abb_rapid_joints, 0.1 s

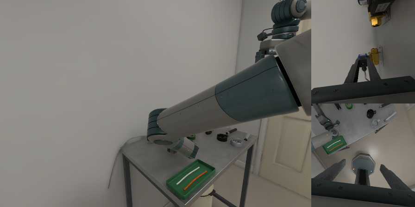R joints 116 9 -94 110 -66 82 -81, 436 65 1249, 0 0 -100, 0 -100 0, 128. L joints 54 41 -100 74 -28 -82 39, 764 492 930, 81 59 0, 0 0 -100, 27. Torso joints 842. Camera -70 541 1326, 97 -5 -24, -6 -100 -2
T_ROB_R: MoveAbsJ [116.0,8.5,-93.8,110.1,-65.7,81.8,-81.0], vmax, fine, tool0;
T_ROB_R: g_MoveTo 128.0;
T_ROB_L: MoveAbsJ [53.8,40.6,-99.7,73.9,-28.3,-81.9,38.7], vmax, fine, tool0;
T_ROB_L: g_MoveTo 27.2;
Set_torso [842.1];

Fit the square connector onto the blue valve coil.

T_ROB_R: MoveAbsJ [115.8,8.4,-93.9,109.6,-65.7,81.9,-81.4], vmax, fine, tool0;
T_ROB_L: MoveAbsJ [54.4,40.1,-99.6,70.9,-28.0,-79.1,39.3], vmax, fine, tool0;
T_ROB_L: g_MoveTo 0.2;
